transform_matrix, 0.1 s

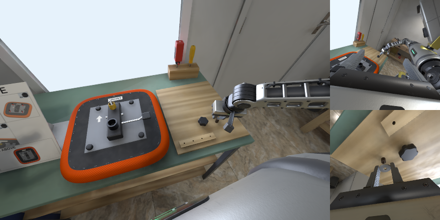R 347 -381 56, 31 -16 -94, 46 89 0, 30. L 277 279 416, 21 -98 -7, -96 -22 17, 110. Base. Head -21 50. Camera 112 -28 517, 60 -23 -77, -36 -93 0
right matrix: -0.833 0.462 0.305 0.347 0.434 0.887 -0.160 -0.381 -0.345 -0.001 -0.939 0.056; gripper: 0.030
left matrix: 0.185 -0.961 0.207 0.277 -0.031 -0.216 -0.976 0.279 0.982 0.174 -0.070 0.416; gripper: 0.110
base: 0.000 0.000 0.000
head: -0.371 0.873

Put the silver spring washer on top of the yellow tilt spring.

right matrix: -0.864 0.399 0.308 0.354 0.376 0.917 -0.136 -0.367 -0.336 -0.001 -0.942 0.094; gripper: 0.000
